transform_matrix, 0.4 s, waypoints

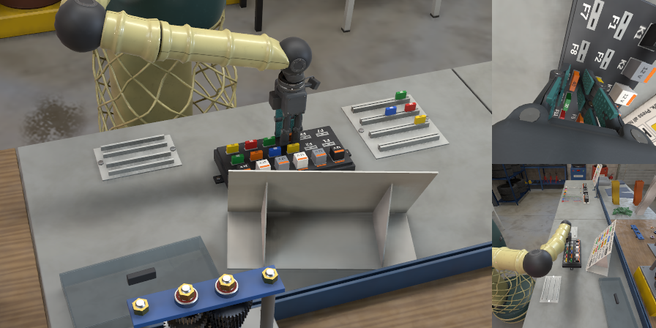R 705 -56 67, 0 0 -100, 96 -27 0, 24. Base. Camera 1934 -1039 1336, -62 43 -66, 56 83 2
matrix: 0.265 0.964 -0.004 0.705 0.964 -0.265 0.004 -0.056 0.003 -0.004 -1.000 0.067; gripper: 0.024
base: 0.000 0.000 0.000

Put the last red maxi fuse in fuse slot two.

matrix: 0.266 0.964 -0.002 0.706 0.964 -0.266 0.003 -0.047 0.002 -0.002 -1.000 0.094
